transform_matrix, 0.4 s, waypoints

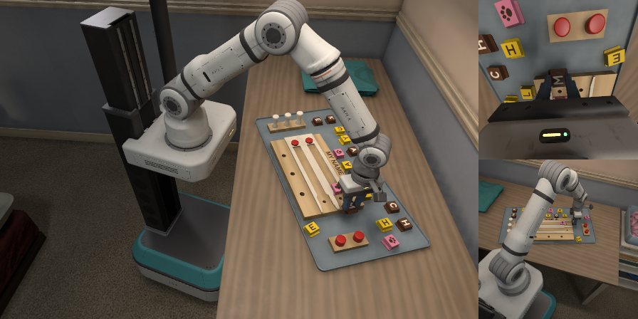R 629 -62 64, 0 -1 -100, -82 -57 0, 27. Base. Camera 512 -708 826, -25 66 -71, 93 36 1
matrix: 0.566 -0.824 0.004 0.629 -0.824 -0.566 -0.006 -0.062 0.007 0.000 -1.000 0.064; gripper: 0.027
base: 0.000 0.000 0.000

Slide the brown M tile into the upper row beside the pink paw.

matrix: 0.559 -0.829 0.004 0.623 -0.829 -0.559 -0.006 -0.054 0.007 0.000 -1.000 0.052; gripper: 0.019
